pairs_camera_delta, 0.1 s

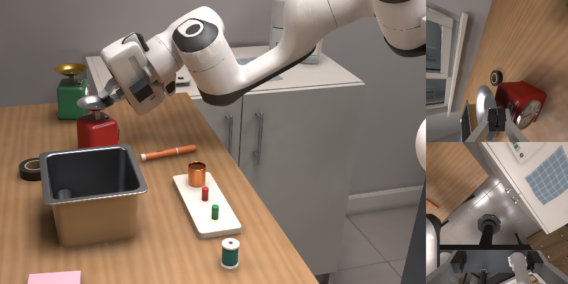R 71 -432 1446, -3 89 45, 39 -40 83, 80. L -220 -93 1255, -78 60 -16, 23 52 82, 2. Camera 601, 3 -89 -45

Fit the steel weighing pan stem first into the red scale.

R: position x=+0 y=+0 z=+0 | L: position x=+0 y=+4 z=+2 rotation rx=+0.0 ry=+0.1 rz=+0.0 grip=-1
